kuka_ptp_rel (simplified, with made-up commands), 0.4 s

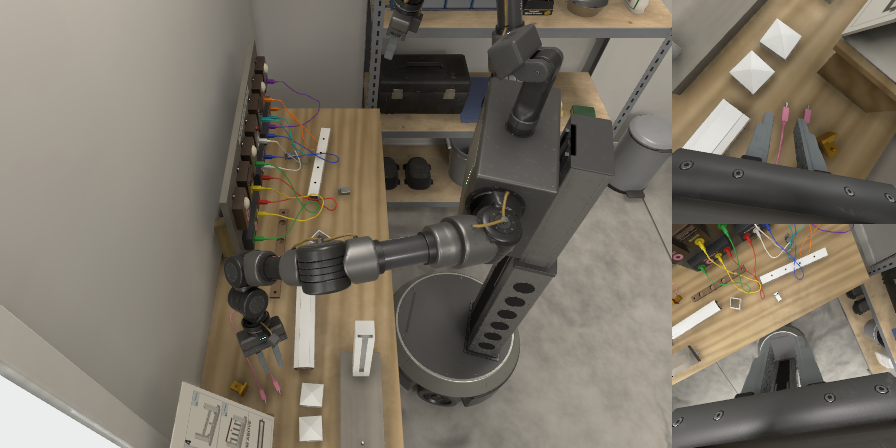R joints 165 18 -114 106 -74 56 -7, 394 -150 1349, 21 0 -98, 0 -100 0, 26. L joints 102 34 -146 66 -76 19 68, 504 561 887, -33 35 -88, 74 67 -1, 26. Torso joints 734. Base. Camera 226 937 2101, 16 -56 -81, -96 -28 0

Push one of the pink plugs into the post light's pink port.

L: PTP_REL {A1 -1.85, A2 0.13, A3 0.48, A4 -2.81, A5 0.52, A6 1.22, A7 0.85}
